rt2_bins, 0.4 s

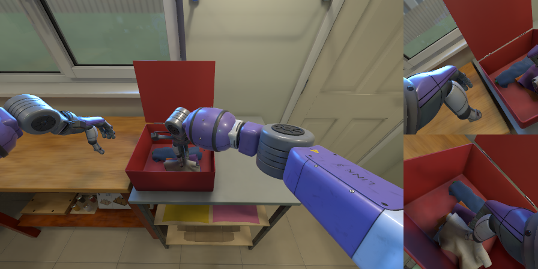R 477 86 936, -38 -9 -92, 90 19 -39, 0, tips 14 37 126, 20 53 126, 4 52 126, -12 45 120. L 472 340 1055, 0 -8 -100, -100 1 0, 60, tips 15 -10 124, 21 -85 126, 4 -84 125, -13 -85 121. Base. Head 0 42. Camera 86 0 1442, 74 0 -67, 0 -100 0

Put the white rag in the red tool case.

0 130 128 127 128 128 127 255 128 128 128 128 128 128 128 128 128 128 128 128 128 128 128 128 128 128 96 128 128 128 128 128 128 128 128 128 128 128 128 128 128 128 128 128
